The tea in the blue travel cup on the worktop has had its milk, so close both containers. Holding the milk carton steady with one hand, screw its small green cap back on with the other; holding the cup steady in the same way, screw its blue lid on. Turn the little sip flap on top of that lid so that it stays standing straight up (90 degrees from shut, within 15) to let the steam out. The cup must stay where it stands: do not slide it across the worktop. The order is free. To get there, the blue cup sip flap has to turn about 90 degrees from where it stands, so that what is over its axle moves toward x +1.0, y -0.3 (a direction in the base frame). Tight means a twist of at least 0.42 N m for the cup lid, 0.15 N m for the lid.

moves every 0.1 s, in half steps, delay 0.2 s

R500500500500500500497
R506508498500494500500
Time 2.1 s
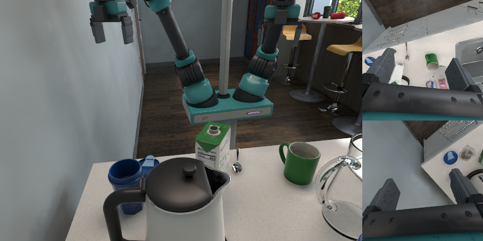C529 R445531434500600500593500464094 L573540440499600500593501464094

R517518493500486500497
R535536484503470501500
R552558477506454501497
R566574469504440502500
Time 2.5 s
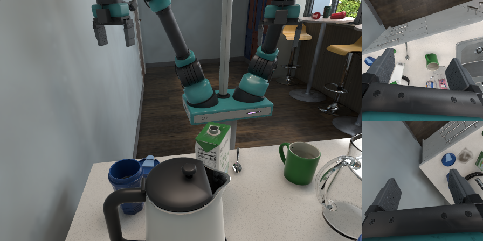C529 R449535433500600501597501475088 L573540440499600500593501464094

R575582468503434501497
R580588465504430499500
R583592463504430499497
R582588464503432498500
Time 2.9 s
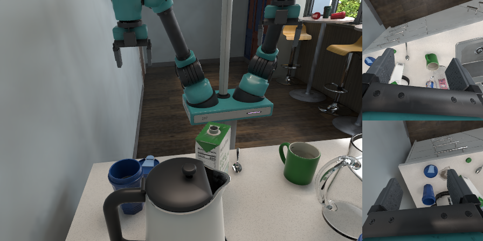C529 R465553425498600503597501523082 L573540440499600500593501464094

R582588464503432498497
R582590464501432497500
R582588464501432497497
R579586463501434497500
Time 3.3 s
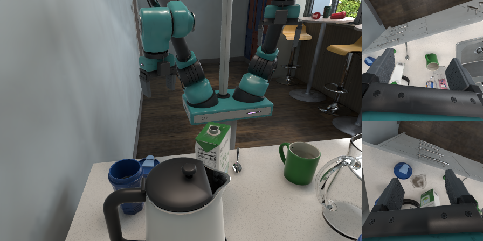C529 R485575416497600504569499573073 L573540440499600500593501464094

R583590463499434496497
R580588465499434496500
R579588463499436496497
R576584465497440495500
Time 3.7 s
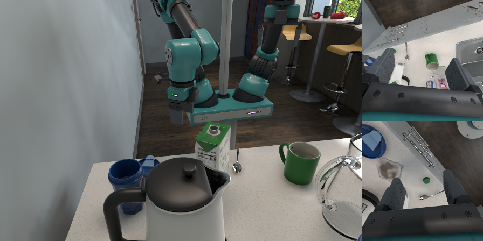C529 R500591409497600503531498595070 L573540440499600500593501464094

R572578468497444495497
R555558474497458495500
R538540481498472497497
R520520491497484499500
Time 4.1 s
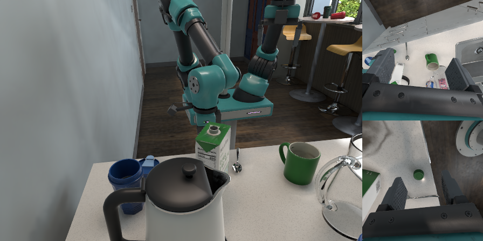C529 R516609402500600501488499599061 L573540440499600500593501464094

R509510496499494498497
hold
R499500498500500500497
hold
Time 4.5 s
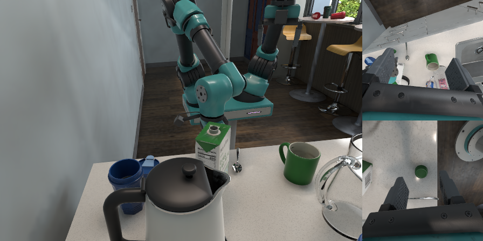C529 R518611401500600500483500599058 L573540440499600500593501464094

R500498500500500500497
hold
R500500500500500500497
R500506500
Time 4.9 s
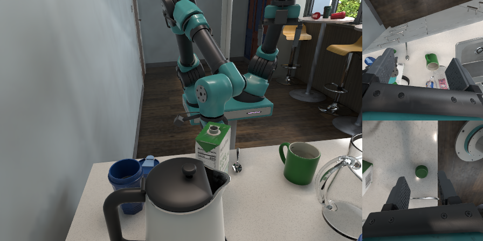C529 R518611401500600500483500599052 L573540440499600500593501464094

R500516500500500500497
R502528499
R501538497500500500497
R502534499
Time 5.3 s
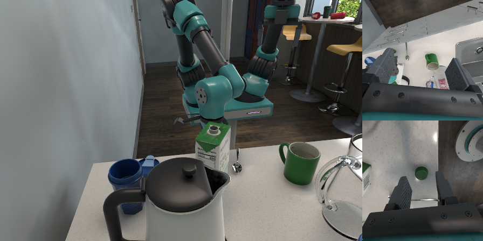C529 R518614401500600500483500599046 L573540440499600500593501464094

R500524500500500500497
R500512500
R500504500500500500497
R500500500
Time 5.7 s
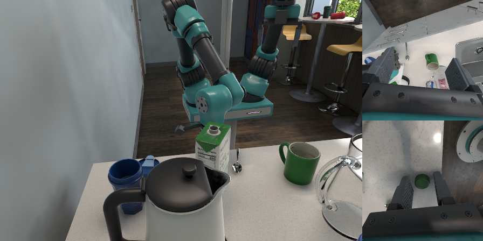C529 R518619400500600500483500599037 L573540440499600500593501464094

R500500500500500500497
hold
R500500500500500500497
hold
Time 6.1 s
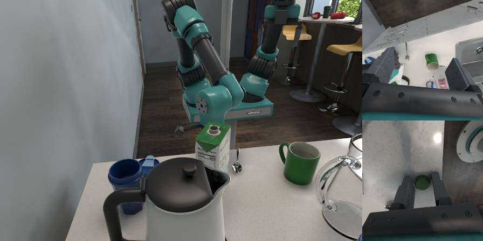C529 R518619400500600500483500599034 L573540440499600500593501464094

R500500500500500500497
hold
R500500500500500500497
hold
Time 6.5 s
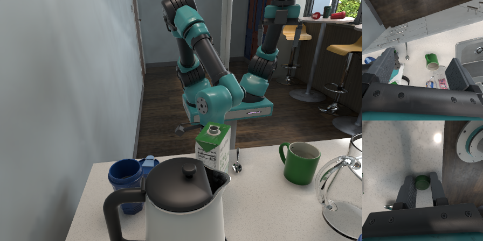C529 R518619400500600500483500599027 L573540440499600500593501464094

R500500500500500500497 L500500500500500500497
R500494500 L501504494497504495500
R500486500 L502510489493510490497
R499468503500496500500 L504520481488522479500
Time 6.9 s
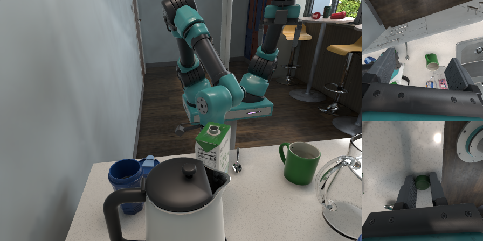C529 R518619400500600500483500599026 L573540439502600498592498462088

R497446507501490502497 L505530468482534466500
R496420512499480503500 L505536458477544455500
R495400518501472504500 L503540452475554452500
R492388517503464505500 L498542451478560450500
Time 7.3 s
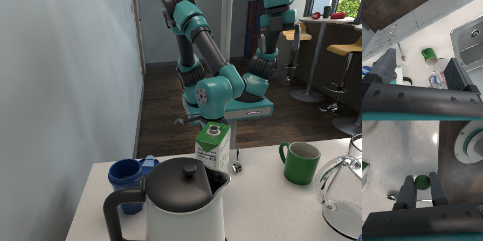C529 R518608402499600500475499597026 L574546433521596484579473444088

R492382513505458504500 L493544447481562450497
R493384497507454503500 L487544446483564451500
R494388480508452504500 L483544446486566451500
R495402453508452502500 L473544446489568452500
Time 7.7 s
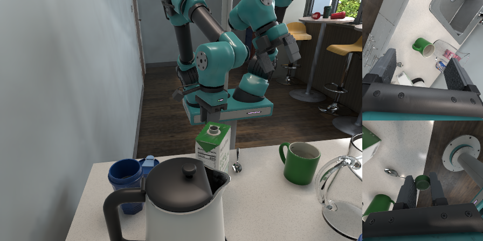C529 R516583404496600502448496585026 L573555422541580456532442425085

R496420430509454499500 L464544447491568455500
R498448412508458497500 L458544446493566458500
R501472410503468498500 L460538452495558465500
R500488408502474496500 L455536456495554467500
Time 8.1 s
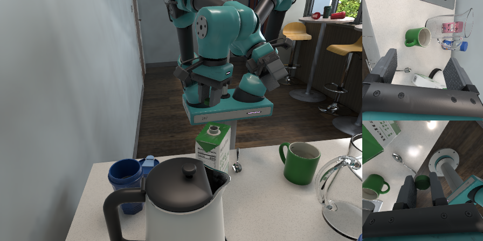C529 R515565391494600506422492562026 L566564410537563431473436428085

R502496414498480494500 L453536457496552469500
R502502421494486495500 L450534459496550469500
R502502428492488496500 L445536458496552469500
R501506441492490496500 L431540452492558464500
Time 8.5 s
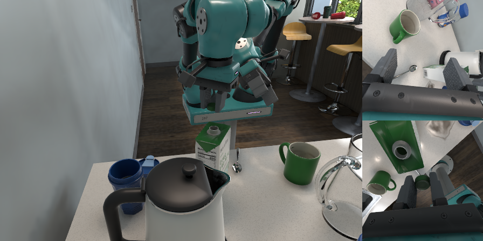C529 R515562373497600505413495549026 L556572401522553418434446448085

R501506458494494495500 L418544444489564459500
R500504478 L410548443488568457500
L408546444485566457500
R499500498498500501500 L412544449483560458500
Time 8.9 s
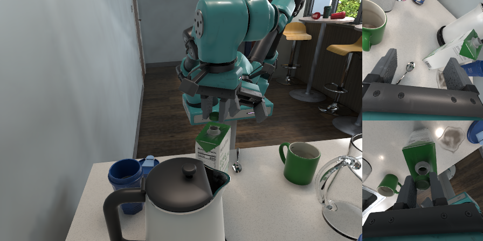C529 R515563364500600501410500544026 L539581390496544410406468488085

L424538455482550464500
R500500500 L444526468486536473500
L463516477490524482500
L483506490494512492500
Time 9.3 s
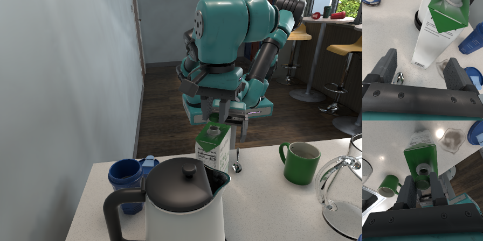C529 R515563364500600500410500544026 L522589381475538411403496526085

hold
hold
hold
L498500494
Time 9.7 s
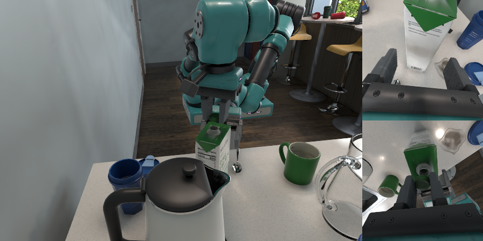C529 R515563364500600500410500544026 L520590380472537412405500531085

L495502486
L493508476
L491512470
L490514461
L488516457500500500497
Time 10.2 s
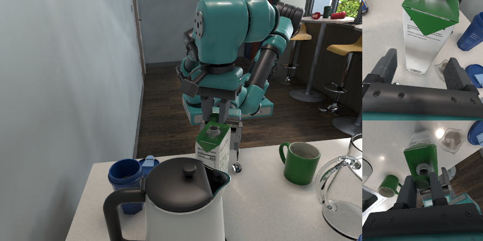C529 R515563364500600500410500544026 L519591376472537412405500531085

L486518459
L487516463
L491512472
L495506482
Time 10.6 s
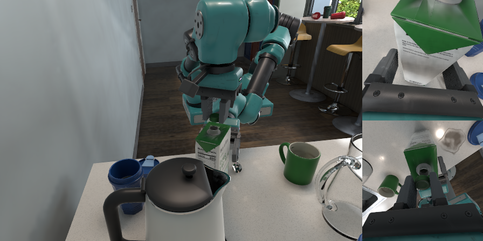C529 R515563364500600500410500544026 L516595366471537412405500531082

L497504492
L499500498500500500497
L500500500500500500497
L500500500500500500497
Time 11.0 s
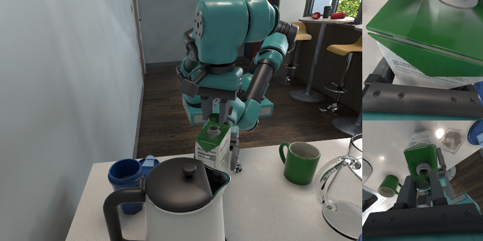C529 R515563364500600500410500544026 L515596364472537412405500531082

hold
L498500501500500500497
hold
L500500500500500500497
